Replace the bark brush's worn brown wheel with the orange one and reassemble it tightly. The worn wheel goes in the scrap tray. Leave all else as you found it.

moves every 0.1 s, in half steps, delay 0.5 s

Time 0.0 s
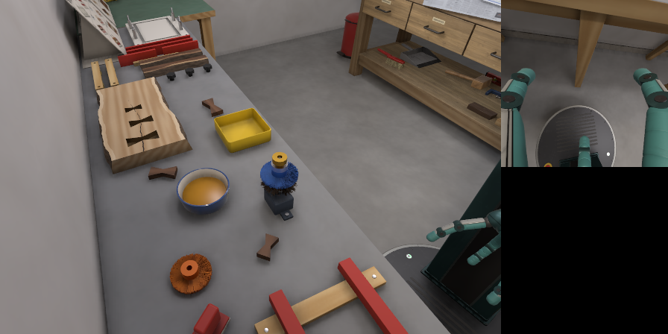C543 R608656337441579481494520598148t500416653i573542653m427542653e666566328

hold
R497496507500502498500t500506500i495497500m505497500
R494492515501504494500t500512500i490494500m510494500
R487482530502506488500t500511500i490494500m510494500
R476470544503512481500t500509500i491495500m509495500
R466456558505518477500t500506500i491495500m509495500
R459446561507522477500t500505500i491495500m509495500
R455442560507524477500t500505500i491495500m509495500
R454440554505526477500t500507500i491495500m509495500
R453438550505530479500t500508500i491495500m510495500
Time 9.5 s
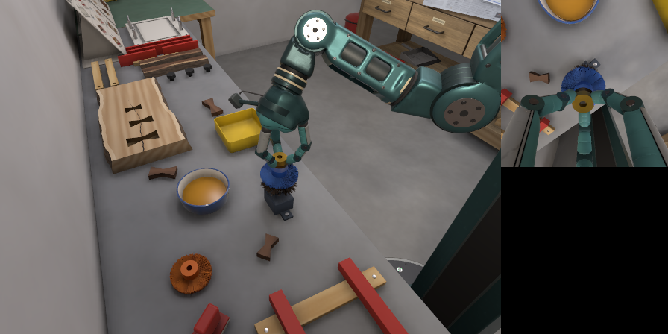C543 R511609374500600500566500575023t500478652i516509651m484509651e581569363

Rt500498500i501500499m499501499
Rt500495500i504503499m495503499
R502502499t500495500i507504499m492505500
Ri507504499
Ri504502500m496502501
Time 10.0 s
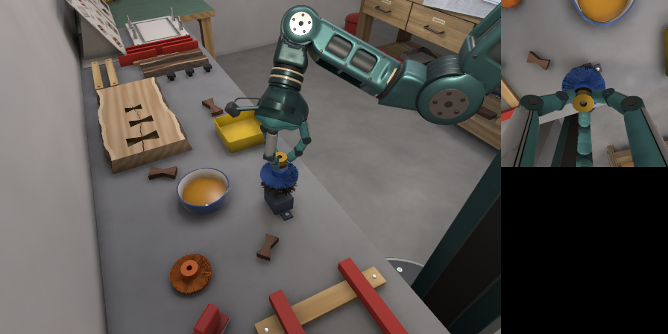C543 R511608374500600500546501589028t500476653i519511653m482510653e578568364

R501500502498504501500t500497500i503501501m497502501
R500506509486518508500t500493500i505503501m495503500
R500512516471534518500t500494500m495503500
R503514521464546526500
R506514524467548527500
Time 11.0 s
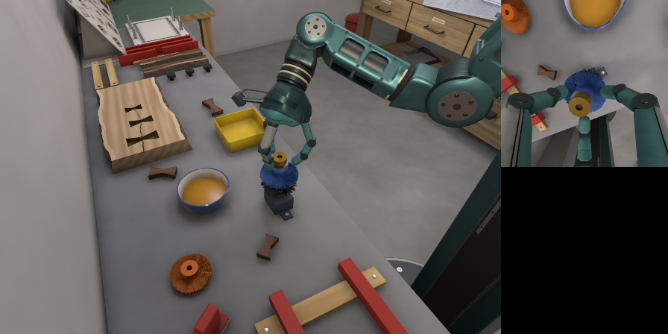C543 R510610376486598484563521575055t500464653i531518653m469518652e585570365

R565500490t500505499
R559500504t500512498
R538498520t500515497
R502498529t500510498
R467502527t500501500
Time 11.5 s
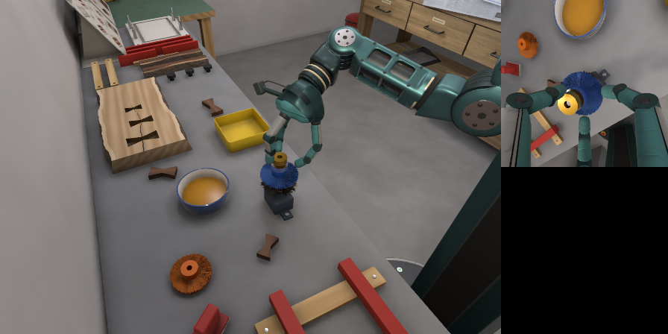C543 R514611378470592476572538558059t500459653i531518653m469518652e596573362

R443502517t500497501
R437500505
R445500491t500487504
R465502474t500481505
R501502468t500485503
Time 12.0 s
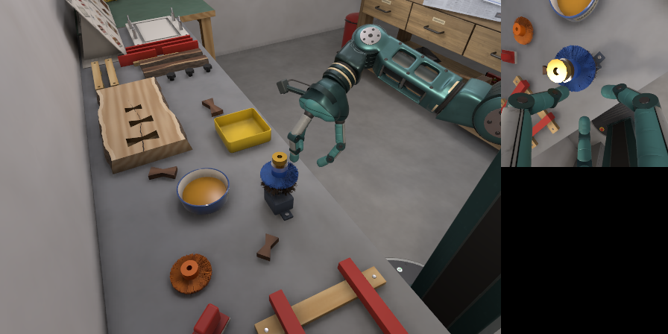C543 R523611380470592476572538558053t500468651i531518653m469518652e599574360

R532500471t500494501
R554498482t500502500
R562498493t500506499
R552500508t500511498
R530500522t500512498
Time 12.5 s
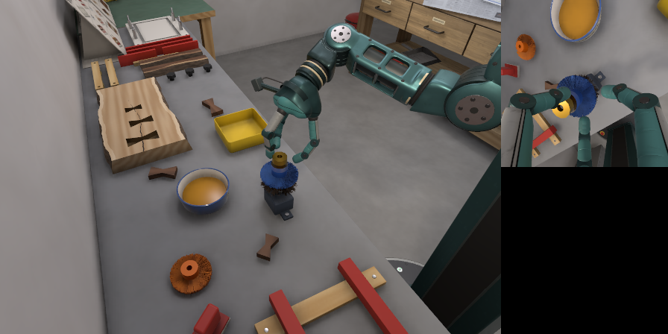C543 R511611381471592475572538558055t500465652i531518653m469518652e593572364

R498500526t500505499
R468500524t500501500
R447500515t500498500
R436498508
R443500495t500486504
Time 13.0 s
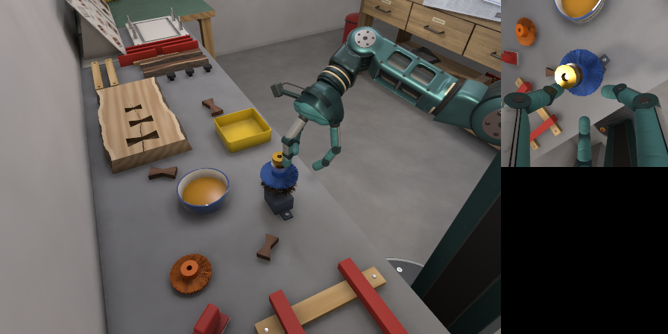C543 R524611377471593476572538559056t500463653i531518653m469518652e602575358

R458502477t500480506
R494502464t500480505
R532500467t500491502
R557496480t500502500
R563496495t500506499
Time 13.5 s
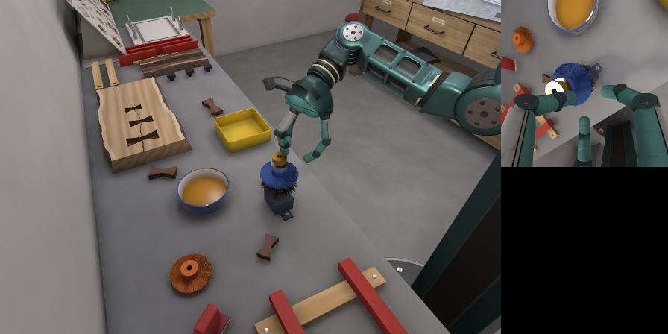C543 R515611383471593476572538558046t500478648i531518653m469518652e593573364

R550500509t500511498
R528500521t500511497
R495500523t500505499
R467500523t500501500
R447500515t500498501
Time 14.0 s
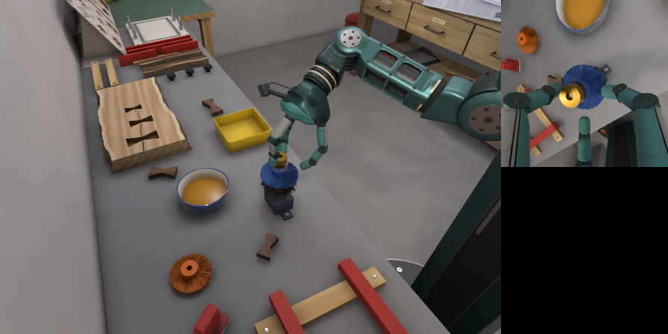C543 R519611376471593476572538559062t500454654i531518653m469518652e600574358

R437500509t500493502
R441502496t500485504
R457504480t500479506
R494502464t500479505
R531500465t500491502
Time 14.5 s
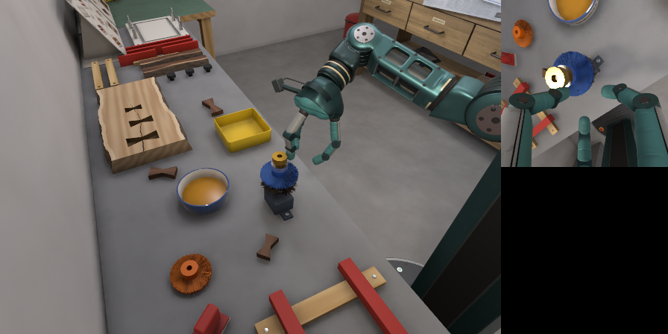C543 R522611380471593475572538559051t500470651i531518653m469518652e599574360

R556496478t500502500
R563496495t500507499
R551500511t500511498
R528500521t500511497
R495502523t500504499
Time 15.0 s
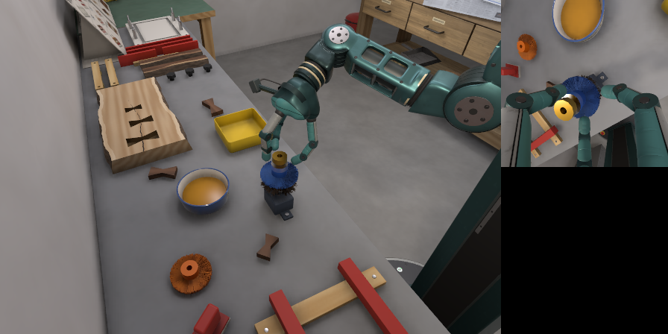C543 R512611378471593476572537558060t500458654i531518653m469518652e596573361

R467500523t500501500
R449500514t500499501
R437498509t500493502
R441502496t500485504
R457502480t500479506
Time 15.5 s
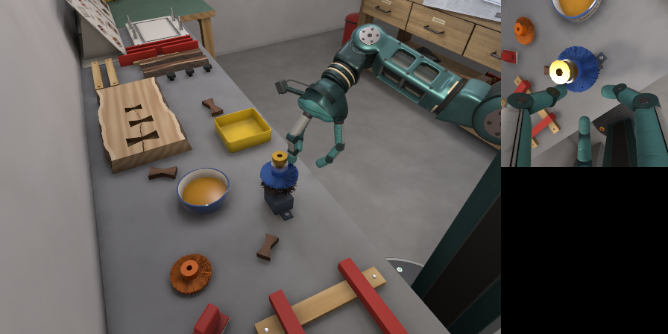C543 R524611378471593476572538558056t500464652i531518653m469518652e602575358

R494502464t500478505
R529500466
R556496478t500502499
R563496495t500507499
R550500509t500511498
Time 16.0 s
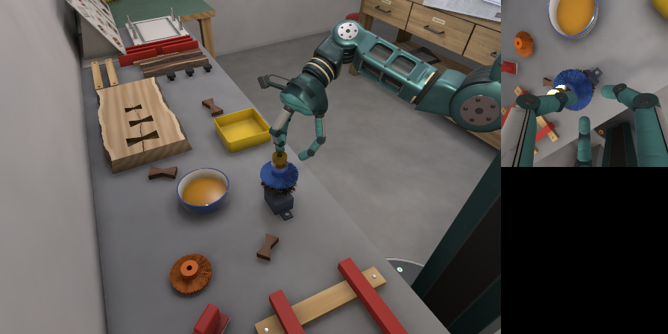C543 R514610383470592476572538558047t500477649i531518653m469518652e593573364

R528500521t500511498
R495502523t500505499
R467500523t500501500
R449500514t500499500
R437498509t500493502
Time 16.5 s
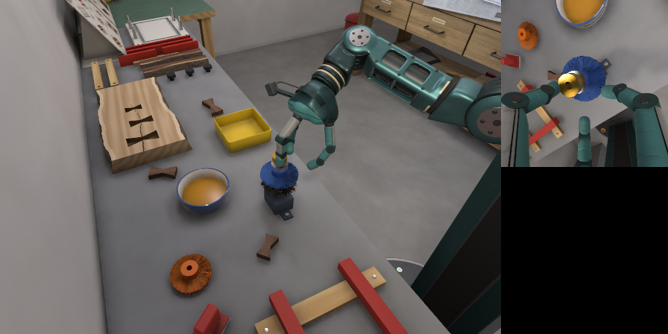C543 R522610376471593476572538559060t500458653i531518653m469518652e601575358

R441500496t500486504
R457502480t500479507
R494502464t500478506
R525500466
R528496480t500501499
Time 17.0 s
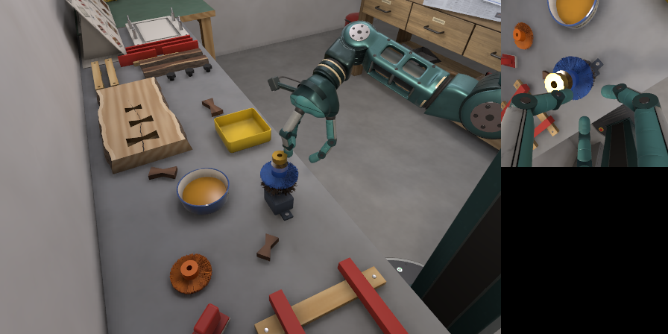C543 R520610381471593476572538559048t500476649i531518653m469518652e597574362

Rt500507498
hold
Rt500509498
R505500504t500510498
R530498502t500510498
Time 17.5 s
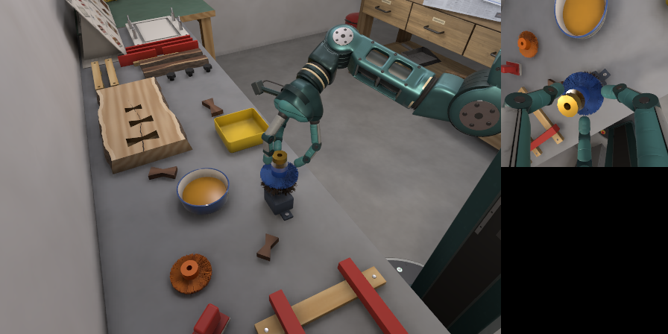C543 R514611376471593476572537559061t500456654i531518653m469518652e596574361

R555498500t500511498
R556498511t500514497
R534498525t500514497
R498500526t500503499
R465502524t500496501
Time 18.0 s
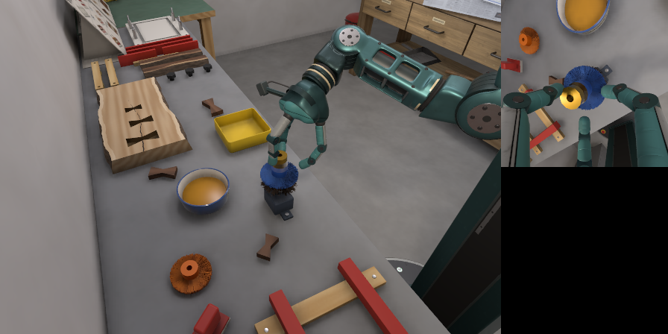C543 R515610376471593476572538559060t500457653i531518653m469518652e598574360

R445502516t500494502
R439500506t500493502
R445500491t500486504
R462502477t500480506
R498502467t500483504
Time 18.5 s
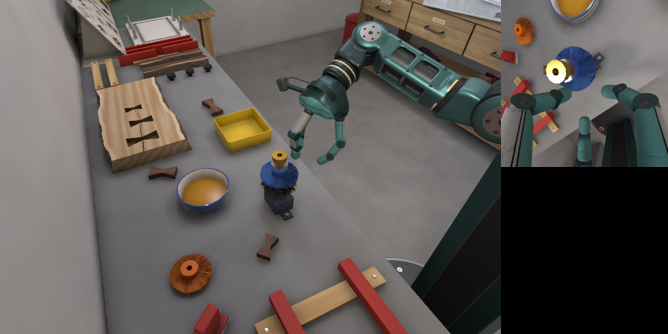C543 R524610379470592476572538558051t500470651i531518653m469518652e601574359

R530500468t500492502
R555498479t500502500
R563498495t500506499
R553500510t500510498
R530500522t500511497
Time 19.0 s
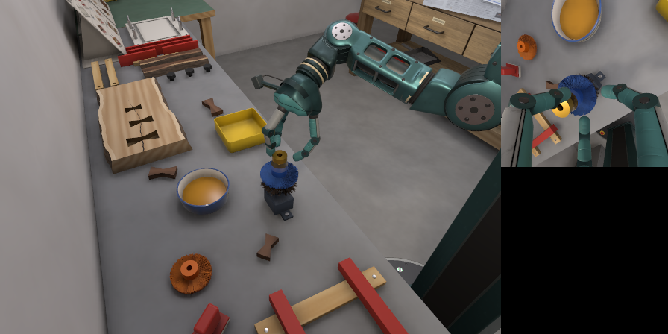C543 R511610381471592475572538558055t500465652i531518653m469518652e592572364

R496502525t500505499
R467502523t500501500
R447500515t500499501
R436498508t500493502
R443502495t500486504
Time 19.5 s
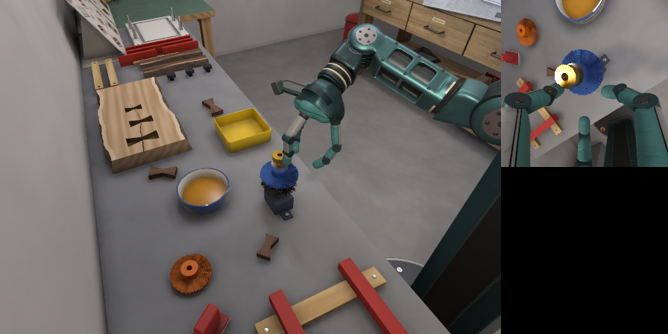C543 R523610376471593476572538559058t500461653i531518653m469518652e601575358

R462504475t500481505
R498504467t500488502
R526498468504504498500t500498500
R514490472513528482500t500503499
R487486473521554463500t500505499i497498500m502499500
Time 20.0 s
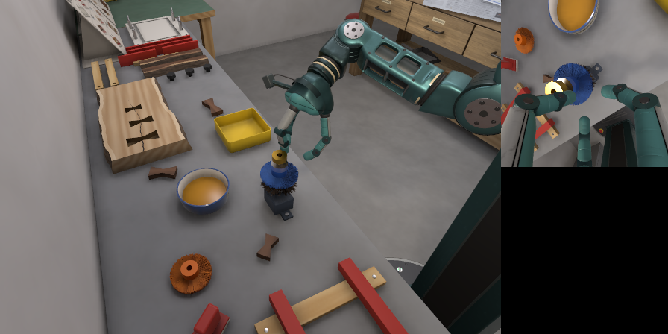C543 R516610383470593476572538558046t500478648i531518653m469518652e595573364

R473482480522566456500t500506499i496498500m504498500
R476482490518564458500t500505500i495497500
R486488496511542474500t500505500i495497500m504498500
Rt500505500i495497500m504498500
Rt500505500i495497500m504498500
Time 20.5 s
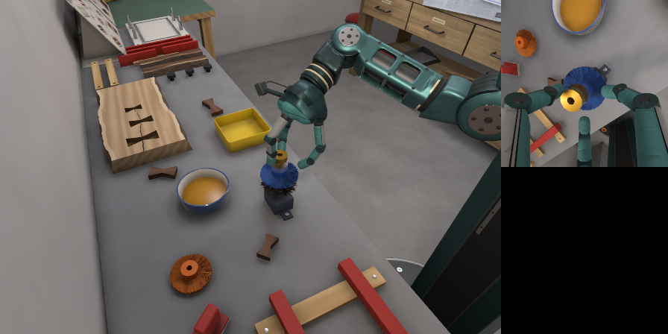C543 R514610376475595482579531554058t500460653i531518653m469518652e596574360

R505498502500500500500t500505500i495497500m504498500
Rt500505500i495497500m504498500
Rt500505500i495497500m504498500
Rt500505500i495497500m504498500
Rt500505500i498499500m504498500
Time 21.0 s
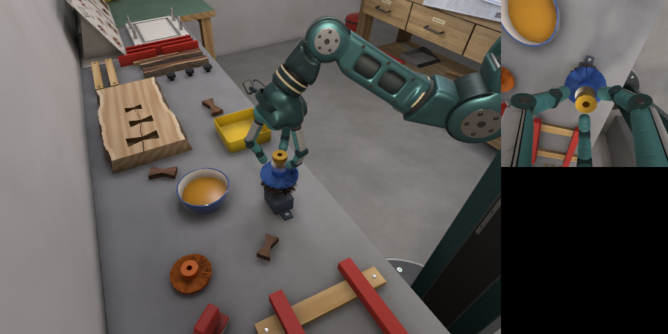C543 R510607373499600500599500517045t500468652i525515653m473515652e588572358

Rt500505500i500500499m504498500
Rt500499500m504498500
Rm504497500
R500500500t500505498i495497498m503498498
Rt500512496i488493495m510494495
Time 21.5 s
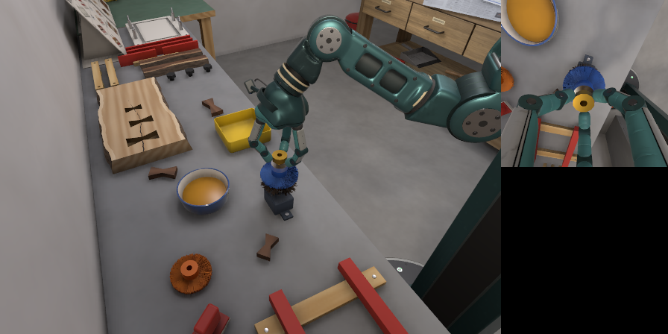C543 R511607373500600500599500517031t500476652i519511653m479512652e588572358

Rt500515495i484491493m513492493
Rm513492493
Rt500513494i486492493
hold
hold
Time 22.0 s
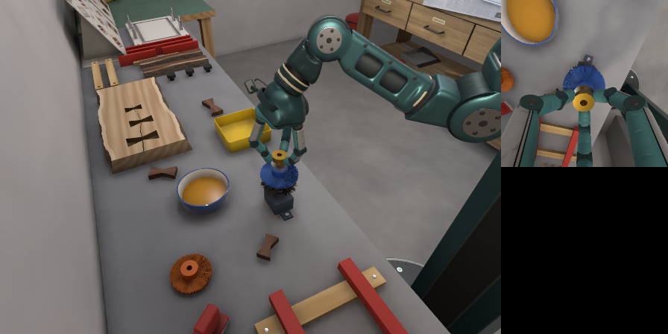C543 R511606373500600500599500517028t500476653i520511652m483510653e588572358

hold
R500500500
R500502500
hold
Ri487491493m512492493
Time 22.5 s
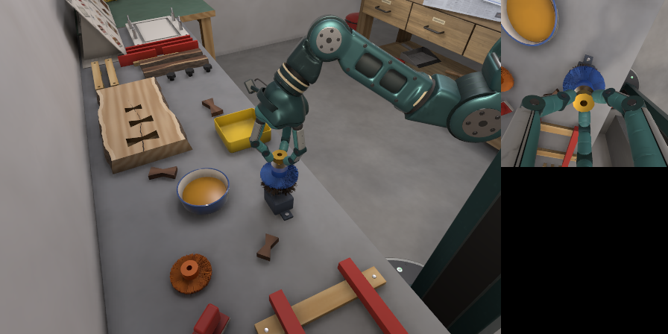C543 R511606373500600500599500517025t500478653i518510652m483510652e588572358

Ri487491493m512492493
Ri487491494m512492494
R502502499500498500500i487491494m512492494
R502502499500484500500i487491494m512492494
R500500500499470498500t500514494i486490493m513491493
R500500500499464498500t500516493i484489491m515490491
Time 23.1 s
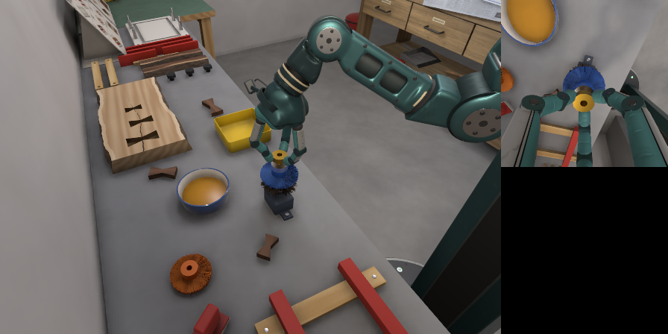C543 R511607373499600500599501517025t500478652i518510652m483510652e588572358

R500500500500462500500i483488491m516489491
R500500500498462501500i484488491m516489491
R500496500498466501500i484488491m515489491
R500486500500478500500i484488491m515489491
R503476494i484488491m515489491
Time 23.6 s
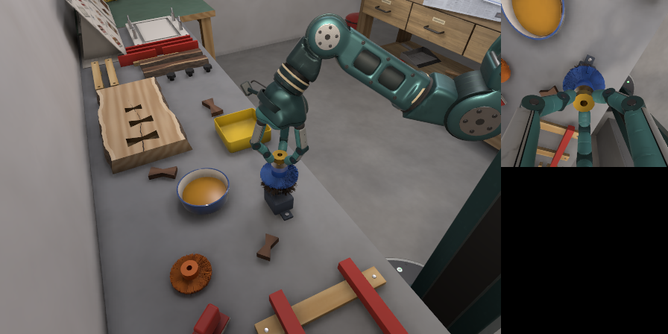C543 R511607373500600500595500531025t500478652i518510652m483510652e587572358

R513466474501502506500i484488491m515489491
R524462453501508511500i484488491m515489491
R536480432500512509500t500518492i482487490m517488490
R543508420498514505500i482486490m517488490
R540542423498512501500i482486490m517488490
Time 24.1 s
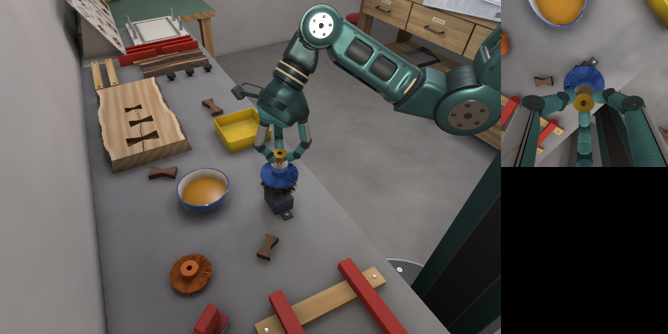C543 R511604373499600500583501556024t500478652i518510652m484509652e584571361

R533568434498510496500i483486489m517488489
R526584447497508495500i483486489m517488489
R521588455498508492500i483486489m517488489
R518588465498506492500i483486489m516488490
R512586475500504496500i483486489m516488490
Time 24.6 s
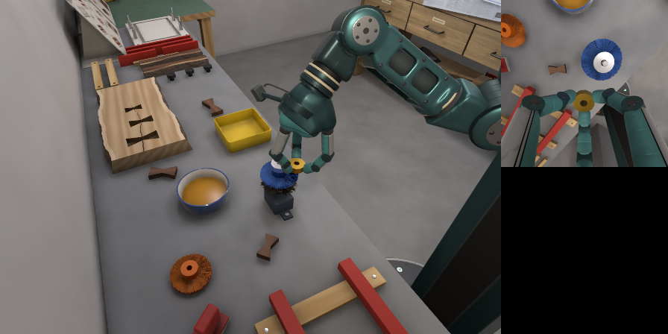C543 R520603356493600501588506548024t500478652i518510652m484509652e598574353

R507578487i483486489m516487490
R504564495500500500500i483486489m516487490
R502552499i483486489m516487490
R500544500i483486489m516487490
R498530501i483485489m516487490
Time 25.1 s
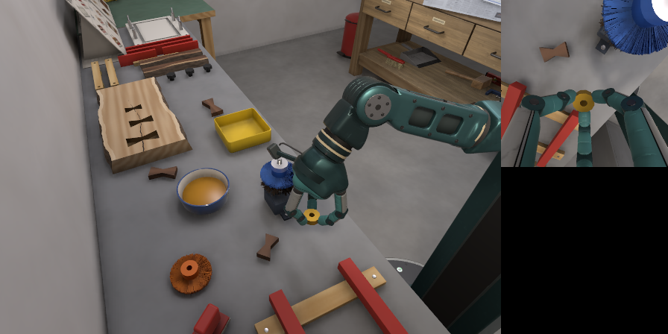C543 R525624345499600500591501542024t500478652i518510652m484509652e607575351

R500518500i483485489m516487490
R500508500i483485489m516487490
Ri484485489m516487490
Ri484485489m516487490
Ri484485489m516487490
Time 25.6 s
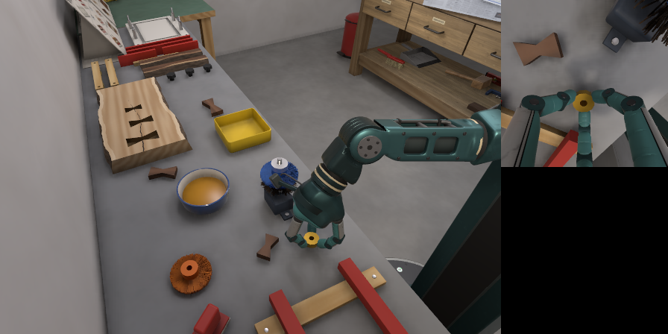C543 R526640344500600500591500542024t500478652i518510652m484509652e608575351

R500500500t500514494i487489492m512490493
Rt500505498i496496498m504496498
Rt500499500i501500500m499500500
Rt500499500
Rt500498500i501501500m499501500
Rt500498500i502501500m498501500
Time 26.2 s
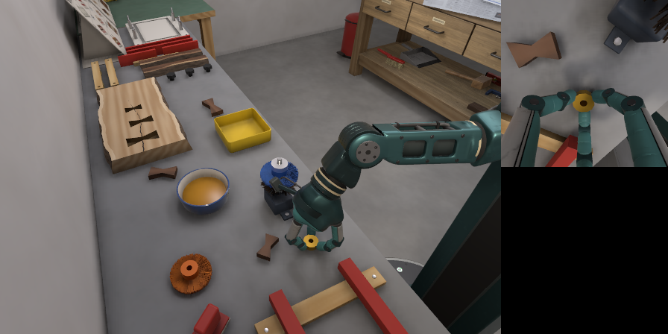C543 R526642344500600500591500542024t500478652i518510652m484509652e608575351

Rt500495500i505503500m494503500
Rt500492500i508505500m491505500
Rt500494500
hold
hold
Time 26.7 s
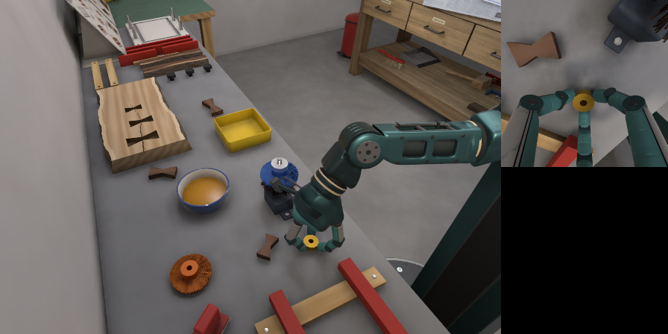C543 R526642344499600500591501542030t500475653i520511652m481511652e608575351

Rm499501500
hold
hold
R500488500t500497500i503502500m497502500
R500474500
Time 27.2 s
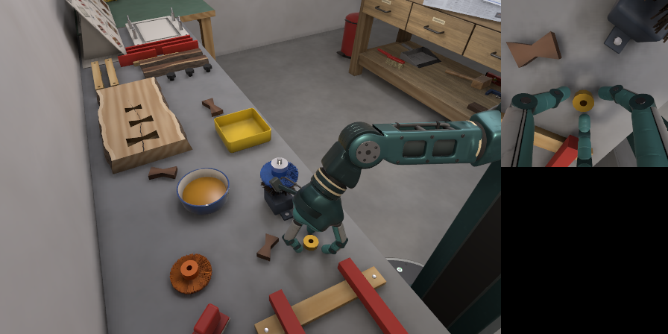C543 R526642344500600500591500542047t500468653i528516652m473516652e608575351

R500456500i502501500
R500442500
R498432505
R496426509500500500500
R489416522500500504500
R482410535499500507500
R477408545499500507500
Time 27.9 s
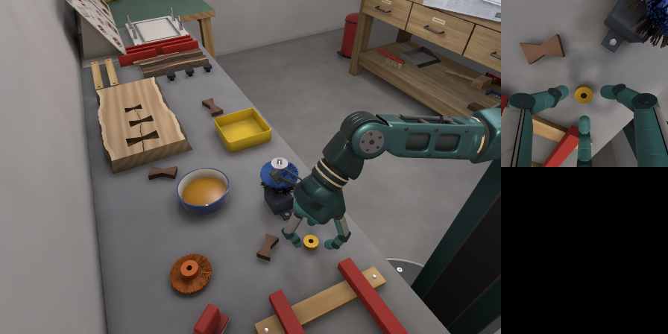C543 R526633344499600500591501542053t500465653i530518653m470518652e608575351

R472414554501500506500
R467430566
R462450576502500499500
R457484580501500493500
R461518574500500488500
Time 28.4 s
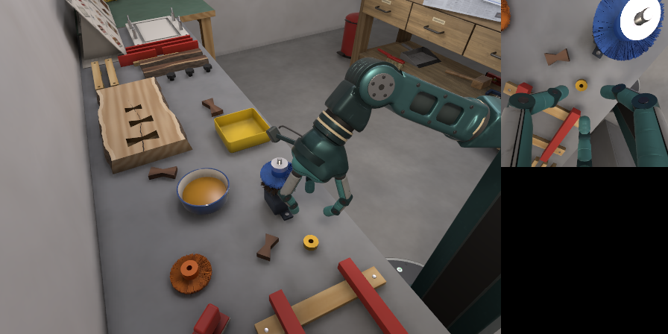C543 R523612350495600500591505542054t500465653i530518653m469518652e606575351

R473544551500500491500
R487556523500500496500t500502500i498499500m502499500
R497554504t500504499i496497499m504498499
R502546499t500501500i499499500m501499500
R502534499
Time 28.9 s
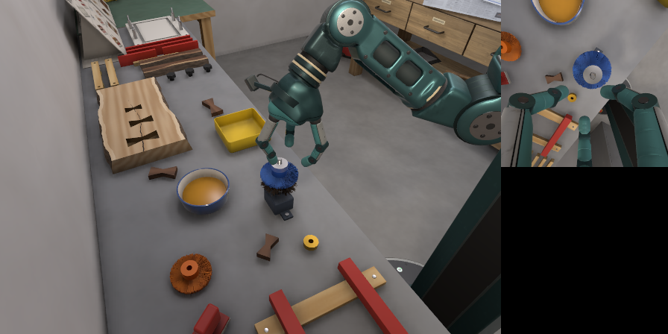C543 R514600368496600500591504542054t500465653i530518653m469518652e590573357

R500522500t500499500
R500510500
hold
R500500500
Rt500503500i498499500m502499500
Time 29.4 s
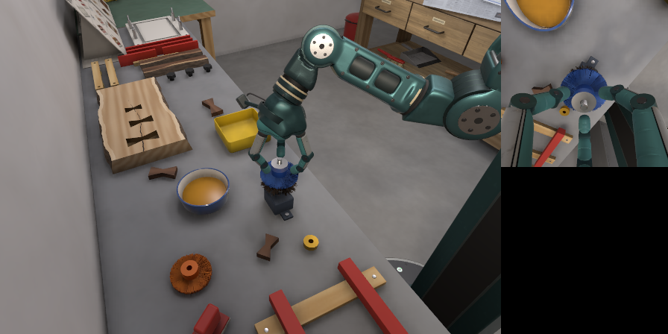C543 R511613373500600500591500542049t500467652i528516652m472516652e587572359

Rt500505500i496498500m504498500
Rt500505500
Rt500505500i496498500m504498500
Rt500505500i496498500m504498500
Rt500505500i496498500m504498500
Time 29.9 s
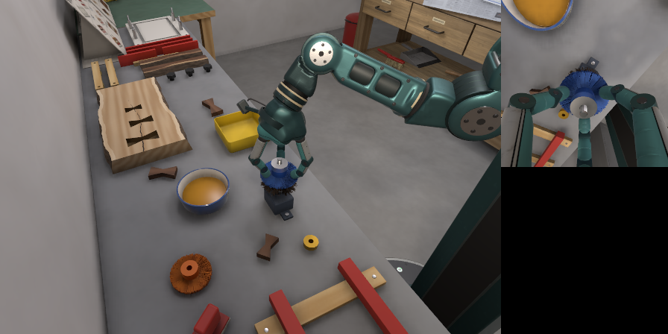C543 R511615373499600500591501542050t500467652i529517652m471517652e588572359

Rt500505500i496498500m504498500
Rt500499500i496497500m504498500
Ri496497500m504498500
Ri499500500m504498501
Rm504498500
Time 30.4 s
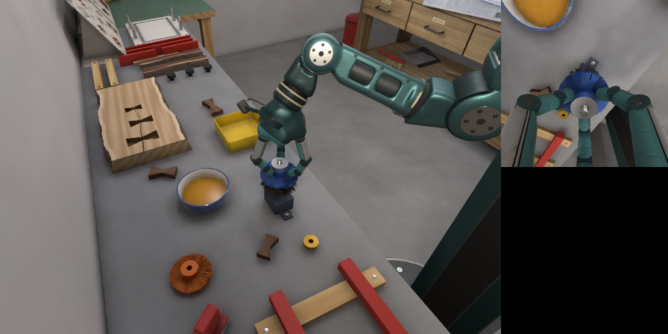C543 R511615373499600500591501542037t500474653i523514652m476514652e588572359

Rt500506498i494496497m505497497
Rt500510497i489494495m509495495
Rt500509497
Rt500509496i488493494m509495495
Rt500510496i486492493m511493494
